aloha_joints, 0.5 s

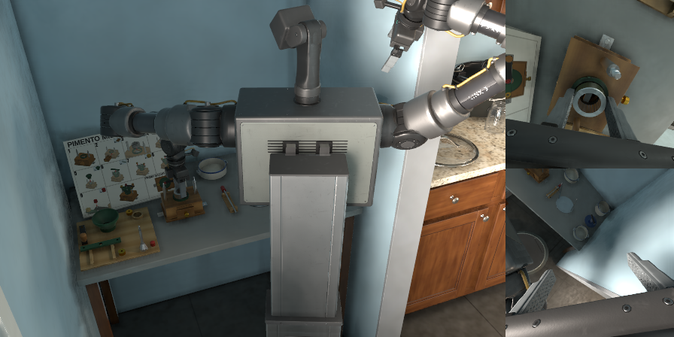R joints 32 139 50 135 -43 62 118, 217 -225 714, 52 20 -83, 85 -22 48, 110. L joints 66 62 -96 99 -65 -15 -114, 424 451 92, 0 0 -100, -85 -53 0, 47. Torso joints 898. Base. Camera -1101 55 1201, 83 6 -55, 6 -100 -3
[1.159, 1.084, -1.669, 1.721, -1.132, -0.255, -1.994, 0.43, 0.560, 2.418, 0.871, 2.360, -0.745, 1.081, 2.059, 1.00, 0.898, 0.000, 0.000, 0.000]

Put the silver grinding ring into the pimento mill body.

[1.159, 1.080, -1.669, 1.711, -1.133, -0.251, -1.999, 0.34, 0.561, 2.417, 0.870, 2.360, -0.745, 1.081, 2.059, 1.00, 0.898, 0.000, 0.000, 0.000]
